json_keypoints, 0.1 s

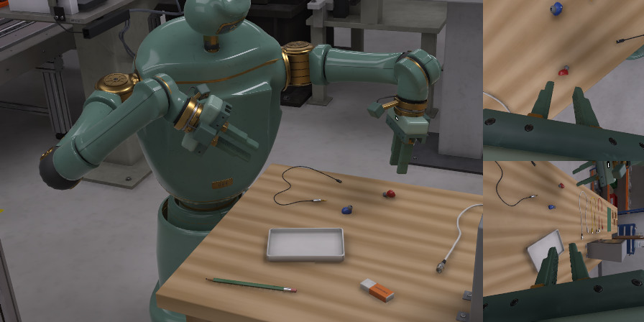R 609 -67 183, 33 74 -58, 29 50 81, 19. L 621 267 78, -3 -15 -99, -98 17 0, 32. Camera 1828 -474 813, -85 27 -45, 34 94 -7
{"right": {"points": [569.1, -156.2, 252.2, 603.3, -76.9, 166.7, 614.6, -57.2, 198.4]}, "left": {"points": [624.0, 284.3, 197.0, 595.2, 271.3, 78.4, 646.1, 262.4, 78.3]}}

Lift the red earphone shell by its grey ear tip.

{"right": {"points": [569.2, -156.2, 252.2, 603.4, -76.8, 166.6, 614.7, -57.1, 198.4]}, "left": {"points": [625.1, 280.2, 178.5, 596.3, 269.2, 59.7, 647.1, 260.2, 59.5]}}
